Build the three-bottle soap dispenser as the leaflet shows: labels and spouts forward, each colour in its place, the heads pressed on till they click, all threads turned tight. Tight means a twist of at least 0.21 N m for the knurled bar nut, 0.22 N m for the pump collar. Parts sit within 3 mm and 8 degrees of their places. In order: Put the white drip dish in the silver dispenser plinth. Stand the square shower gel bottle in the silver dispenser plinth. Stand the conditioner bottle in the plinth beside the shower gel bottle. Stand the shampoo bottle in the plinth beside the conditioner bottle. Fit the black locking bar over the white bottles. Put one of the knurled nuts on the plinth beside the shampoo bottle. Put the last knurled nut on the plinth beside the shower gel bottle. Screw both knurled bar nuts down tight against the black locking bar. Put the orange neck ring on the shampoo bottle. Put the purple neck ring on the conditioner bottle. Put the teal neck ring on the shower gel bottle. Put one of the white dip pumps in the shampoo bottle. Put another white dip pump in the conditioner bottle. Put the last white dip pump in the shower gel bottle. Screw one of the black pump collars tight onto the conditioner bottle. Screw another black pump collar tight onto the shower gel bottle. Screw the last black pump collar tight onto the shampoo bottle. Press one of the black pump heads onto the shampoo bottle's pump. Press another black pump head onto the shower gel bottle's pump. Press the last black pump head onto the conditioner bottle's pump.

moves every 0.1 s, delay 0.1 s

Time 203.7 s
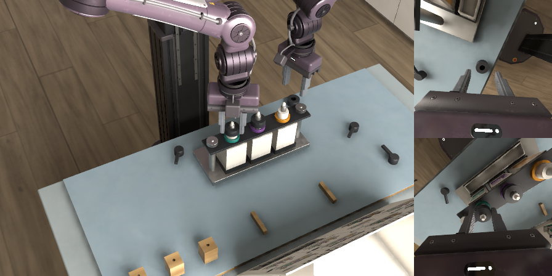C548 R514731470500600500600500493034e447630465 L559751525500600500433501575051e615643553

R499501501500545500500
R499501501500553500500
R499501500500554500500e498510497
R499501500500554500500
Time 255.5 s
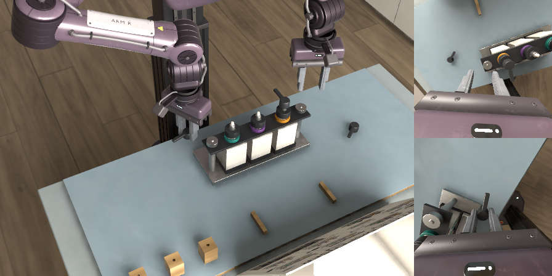C548 R489742478500600499426501567024e421647466 L565721491500600500400500500039e603620547

R516475497500536500500e518475497 L537528512500508500500e518516514
R516475496500536500500e518474498 L538528513500508500503e519522515
R517475496501536500500e517474500 L539528512500507500500e520528516
R518475496501536500500e518474501 L538529512500508500500e518528516
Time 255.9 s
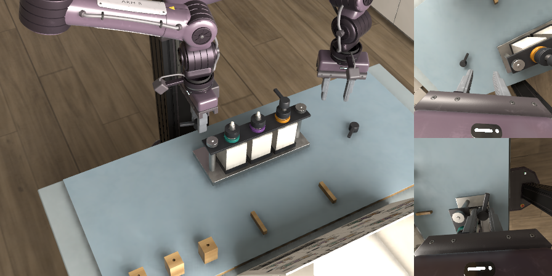C548 R496731476500600500472500596024e428636466 L582733496500600500401500512042e612629554

R518475495500536500500e517477502 L536529511499508500500e514526515
R517476495500536500500e516478503 L532529510499507499500e511524513
R517476495500536500500e516480504 L522527508500505499500e507520505
R517476495500536500500e516485503 L511523505500504500500e503517500
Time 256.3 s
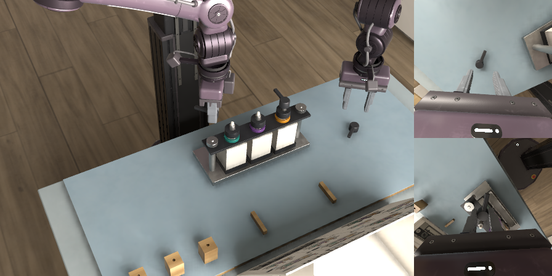C548 R505721473500600500527500596024e435626467 L596747500500600500402500522042e617640560

R518477495500536499500e516483505 L504514502
R518479495500534499500e516485504
R514490496500527500500e515496500
R509502497500518500500e512504497
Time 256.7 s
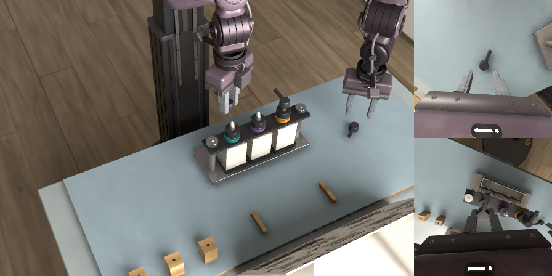C548 R513713471500600500569500572024e442621468 L597750500500600500403500524042e618642560

R504505499500509500500
hold
hold
hold
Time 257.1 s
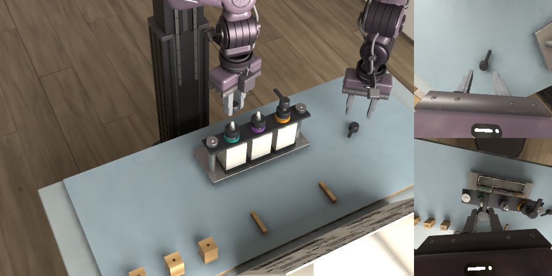C548 R514714470500600500575500566024e443622468 L597750500500600500403500524042e618642560

hold
hold
R498500500 L498499499
R497500500
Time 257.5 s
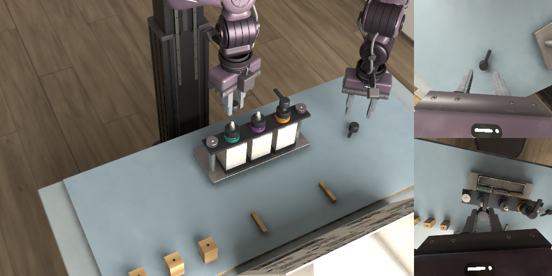C548 R514714470500600500575500566024e443622468 L597750500500600500403500524042e618642560

hold
hold
hold
R500510500500501499500
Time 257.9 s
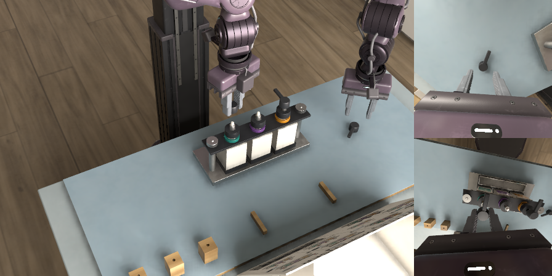C548 R513714470500600500575500566024e443622468 L596750500500600500403500524042e618642560

R500520499
R500521500
R499516500
R499512501
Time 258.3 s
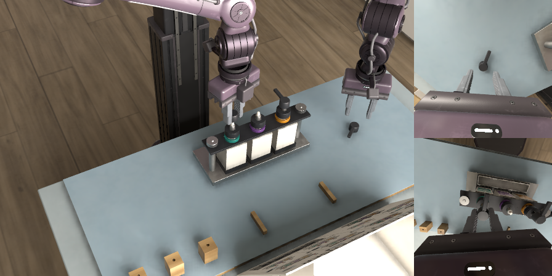C548 R514723469500600500575500566024e444626466 L597750499500600500403500524042e618642560

R499510501500500500500
R499511501
R499512501
R499507501e504501500
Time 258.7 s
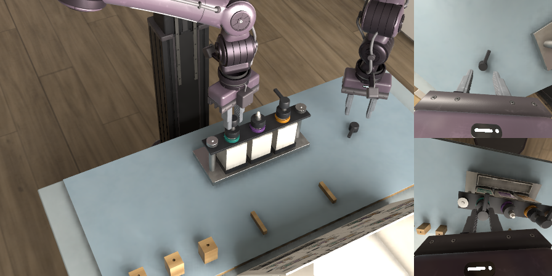C548 R514726470501600499576500566024e445628465 L596750500500600500403500524042e618642560

R498499501
hold
R499498501 L499498501
hold
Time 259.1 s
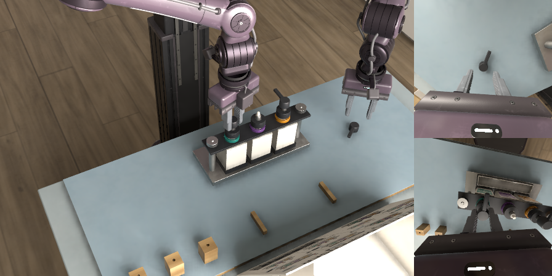C548 R514726469500600500575500566024e445627466 L597750499500600500403500524042e618642560

hold
R499499501 L499512501
L499524501
L499525501500501499500
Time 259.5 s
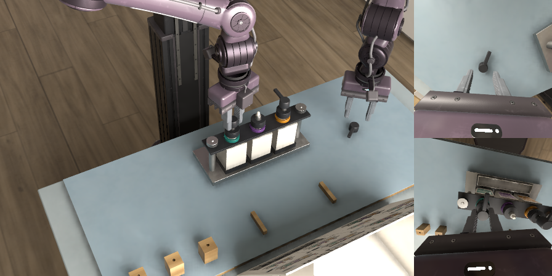C548 R514726470500600500575500566024e445627466 L596756500500600500403500524042e617645558

L499520500e499515494
L499515501e499516496
L499511502e500512498
L499506501
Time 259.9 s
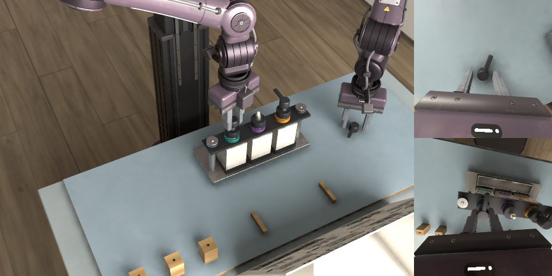C548 R514726470500600500575500566024e445627466 L596763500501600500403501525042e617651557

hold
hold
R499499501500500500512 L499499501500500500469
hold
hold
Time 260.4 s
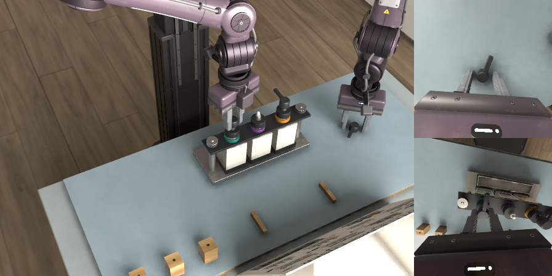C548 R514726470500600500575500566027e445627466 L596764500501600500403501525042e617651557

hold
hold
hold
hold
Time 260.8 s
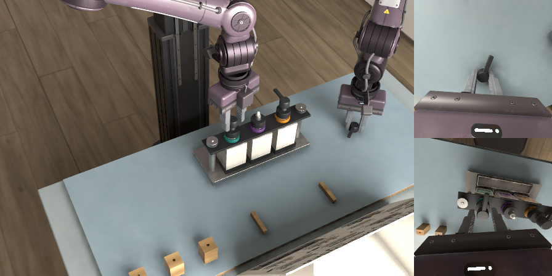C548 R514726470500600500575500566036e445627466 L596764500501600500403501525023e617651557

hold
R497482500 L498478500500511500500
R493465498 L495457499500524500500
R480465492 L490448499500531500500
R467474486500500500508e467490508 L483448498500534500500
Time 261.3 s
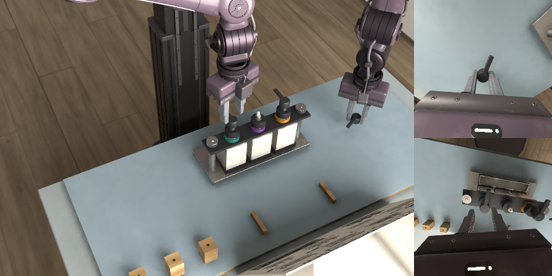C548 R510715468500600500575500566036e439623468 L595749499500600499415501552023e618643560

R459485481e463496509 L475450493501535500500
R456494479500500500517e462503509 L468455489501536499500
R456498478e463506510 L462462487501536500500
R455498479500500501508 L457467486501536500500
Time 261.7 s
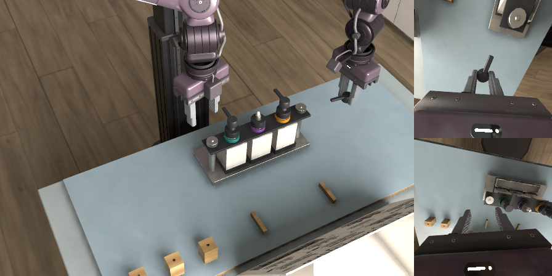C548 R492711459501600500576499566053e421623473 L581729495500600500455501589023e613631556

R456498480 L454473486500536500500
R456497480 L452478485500535500500
R456497481 L450482484500535500500e470483469
R458498480 L450483484500535500500
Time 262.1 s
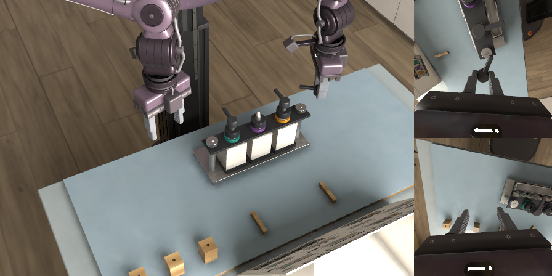C548 R472710449500600500575500566061e406628479 L560719488501600500508500600023e602623543

R460498481e480507512 L450484485500536500500
R467498485e486500511 L451484484500535501500
R481498492 L453486485500534501500
L458490487500530500500
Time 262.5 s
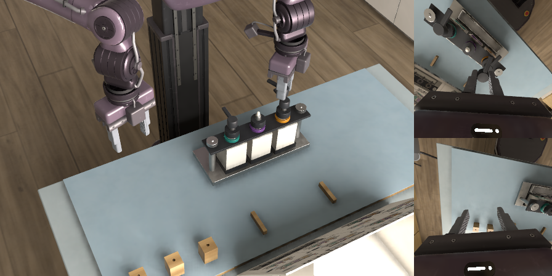C548 R458710442501600500575499566061e398631484 L538713480501600500558500581023e586617532

L470501492500522500500
L483510496499513501500
L494509499499505501500
L500503501
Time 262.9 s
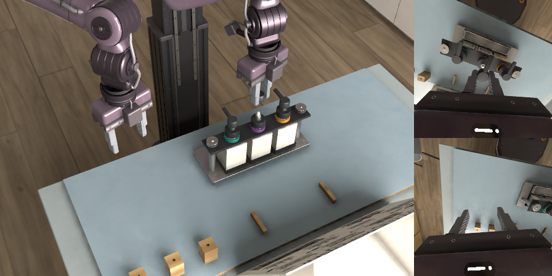C548 R458710442500600500575500566061e399630484 L529715477500600500575500566023e579617527

L501500502500500500500
hold
L500499501
hold
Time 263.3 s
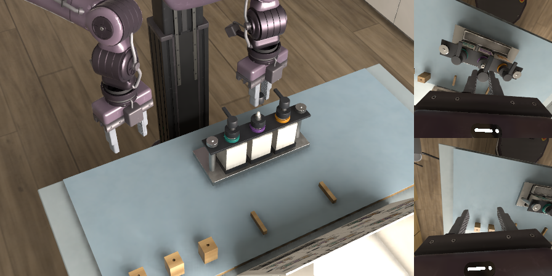C548 R458709442500600500575500566061e398630484 L529715477500600500575500566023e578618527

hold
R502499502
hold
hold
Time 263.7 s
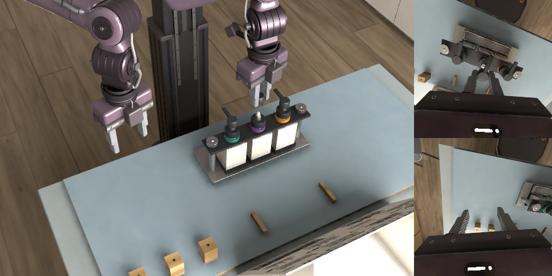C548 R459709442500600500576500566061e399630484 L529715477500600500575500566023e578618527

hold
L501510502
L501520502
L501520502500499501500
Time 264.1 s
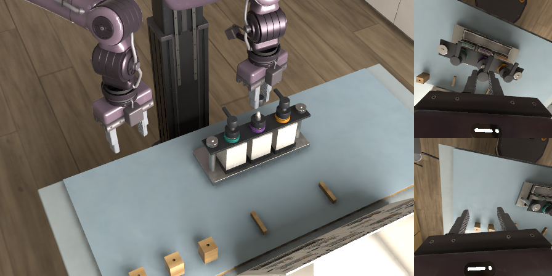C548 R458709443500600500576500566061e399630484 L529719477501600500575500566023e578620526

L501515502
L501512502
R500498502 L500510502
L500511502
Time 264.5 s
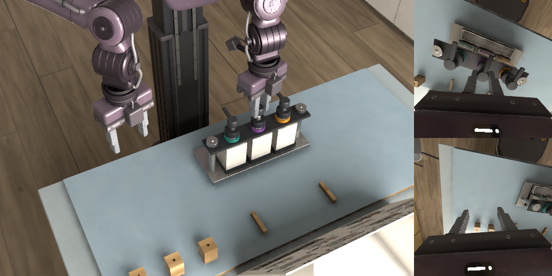C548 R459709443500600500576500566061e399630484 L529724477500600500575500567023e579623524

L500513503
L500508503
L500501503
L500500503
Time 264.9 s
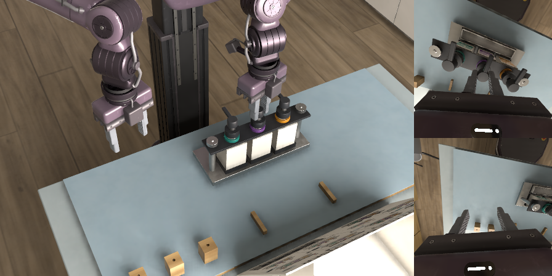C548 R458709442500600500576500566061e399630484 L529726477500600500575500567023e579624524

L500500502
hold
hold
L500500502500500500512
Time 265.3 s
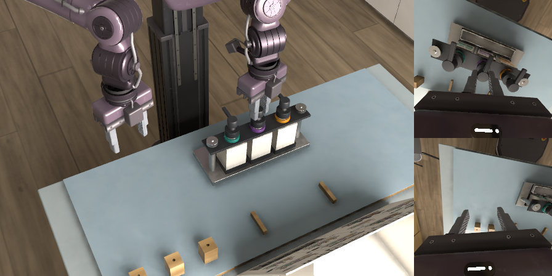C548 R458709443500600500576500566061e399630484 L529726477500600500575500567023e579624524

hold
hold
hold
hold
hold
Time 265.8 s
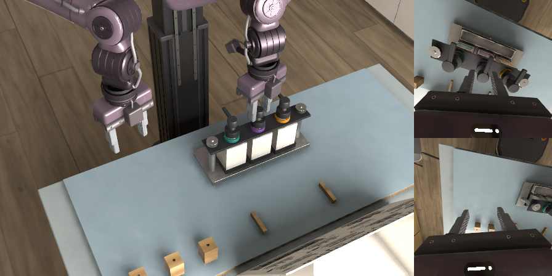C548 R458709442500600500576500566061e399630484 L529726477500600500575500567035e579624524

L501496502500499500500
L502483502500493500500
L504469503499485500500
L510466507500475500500
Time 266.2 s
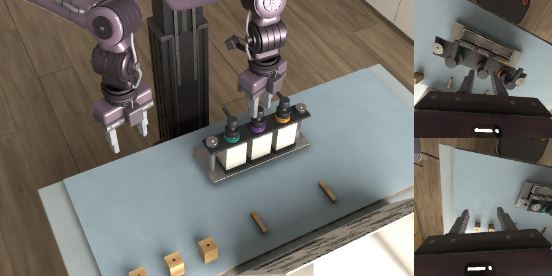C548 R458709442500600500576500566061e399630484 L530719477500600500566500575035e580621526

L518470511500468500500
L526477514500465500500e520493517
L530484516500465500505e520489521
L532490517500465500500e520492522
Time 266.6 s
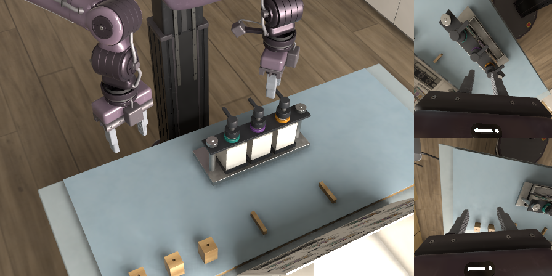C548 R459709442500600500576500566061e399630484 L540709483500600500521500598035e590616535

L532493518500465500510e521496522
L533496518500465500500e522500522
L534499518500465500506e520500523
L534500518500464500500e519502523
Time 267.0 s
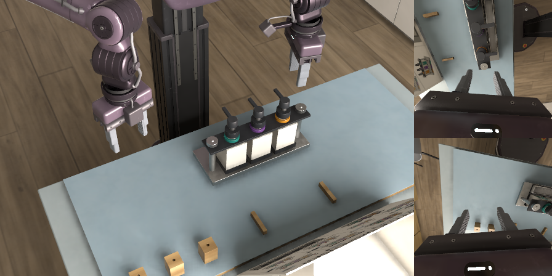C548 R458709442500600500576500566061e399630484 L555707490500600499468501595051e600615546

L534501518501465500505e519505523
L534501518500465500500e514500524
L533501518500465500504e513500525
L533501518500465500500e515505525
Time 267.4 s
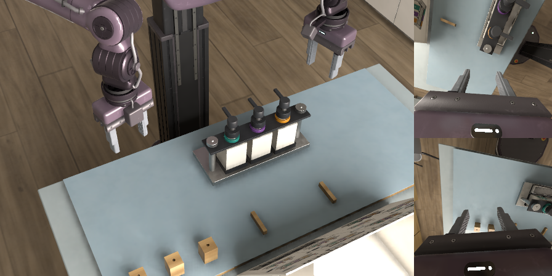C548 R459709442500600500576500566061e398630484 L569707497500600500423500564060e608616558

L534502518500465500500
L534501518500465500500
L534501518500465500500
L533501518500465499500
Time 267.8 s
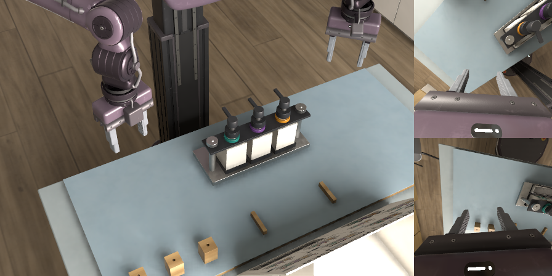C548 R459709442500600500576500566061e398630484 L585708504500600499401500515060e615621570

L533501518500465499500
L533501518500465500500e506509521
L530502516500468500500
L518501510500481500500
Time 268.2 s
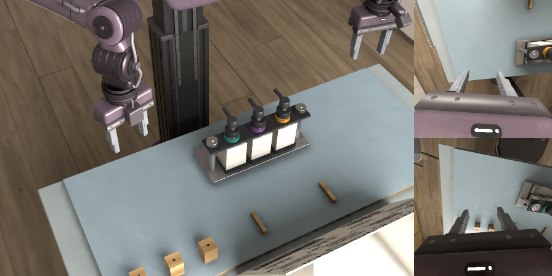C548 R459709443500600500576500566061e398630484 L599709511500600499407500464060e618626582

hold
L500499501
L499499500500500499500
L499499501
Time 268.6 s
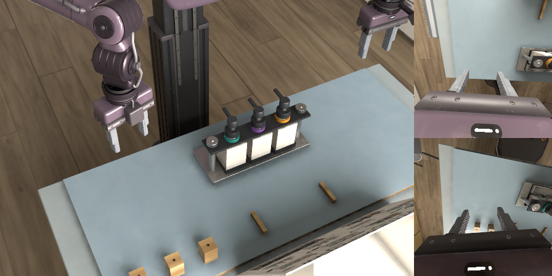C548 R459709442500600500576500566061e399630484 L600709512500600500409500459060e619626582

hold
hold
hold
L500500501
L501500501
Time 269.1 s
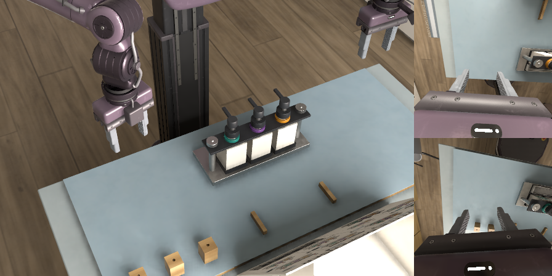C548 R459709443500600500576500566061e399630484 L600709512500600500409500459060e619626583

hold
hold
hold
hold
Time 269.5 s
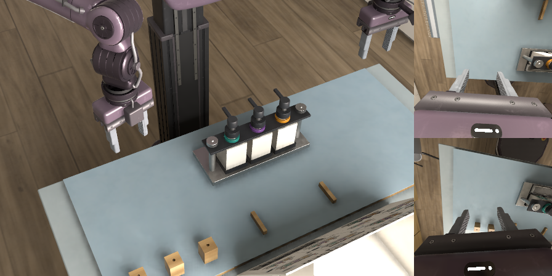C548 R459709443500600500576500566061e399630484 L601709512500600500409500459060e619626583

hold
hold
hold
hold
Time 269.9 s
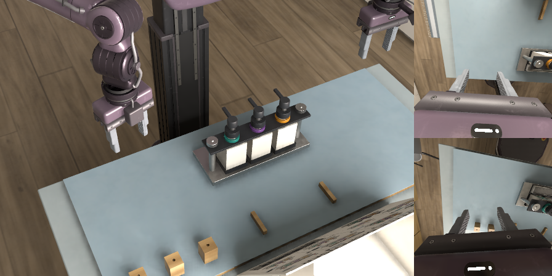C548 R459709443500600500576500566061e399630484 L601709512500600500409500459060e619626583

hold
hold
hold
hold
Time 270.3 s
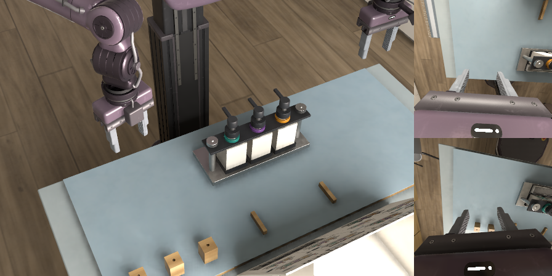C548 R459709443500600500576500566061e399630484 L601709512500600500409500459060e619626583

done
